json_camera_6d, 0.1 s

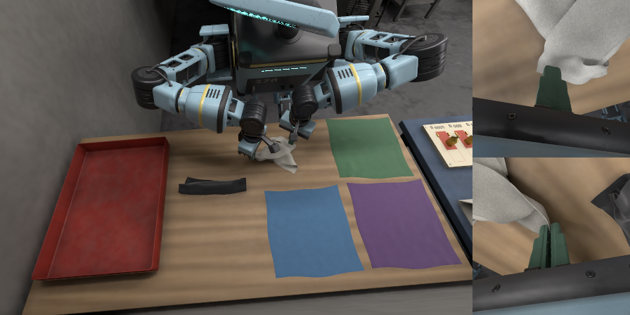R 56 -8 801, 4 51 86, -49 76 -42, 3. L 212 -64 852, 3 51 86, -84 -46 30, 0. Base. Camera 1597, -4 -51 -86
{"right": {"position": [0.056, -0.008, 0.801], "rotation": [0.869, 0.410, -0.277, -0.493, 0.760, -0.424], "gripper": 0.003}, "left": {"position": [0.212, -0.064, 0.852], "rotation": [-0.546, 0.729, -0.413, -0.837, -0.456, 0.302], "gripper": 0.000}, "base": [0.000, 0.000, 0.000]}

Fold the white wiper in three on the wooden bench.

{"right": {"position": [0.056, -0.008, 0.800], "rotation": [0.869, 0.410, -0.277, -0.493, 0.760, -0.424], "gripper": 0.005}, "left": {"position": [0.212, -0.065, 0.853], "rotation": [-0.546, 0.729, -0.413, -0.837, -0.456, 0.302], "gripper": 0.034}, "base": [0.000, 0.000, 0.000]}
